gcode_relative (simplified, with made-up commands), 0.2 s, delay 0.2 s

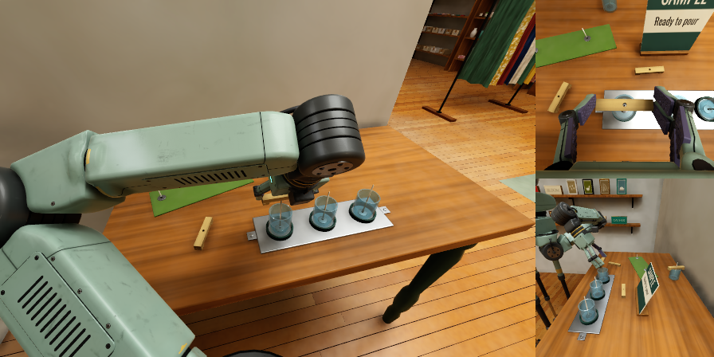R 577 -102 973, 57 4 -82, 7 -100 0, 87. Base. Camera 240 -14 1289, 77 -13 -63, -17 -99 0

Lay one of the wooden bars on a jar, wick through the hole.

G91 G1 X-0.5 Y0.1 Z-3.1 A0.0 B0.0 C0.0 S81.5
